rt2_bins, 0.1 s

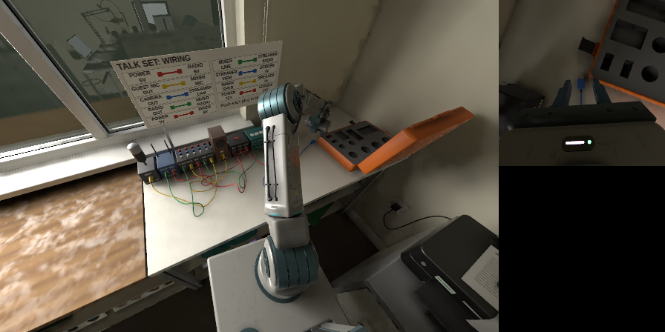R 574 -453 78, 25 -43 -87, -86 -52 1, 40. Base. Camera -2 125 639, 62 -21 -75, -32 -95 0

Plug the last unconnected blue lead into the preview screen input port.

0 129 129 121 128 128 122 194 128 128 128
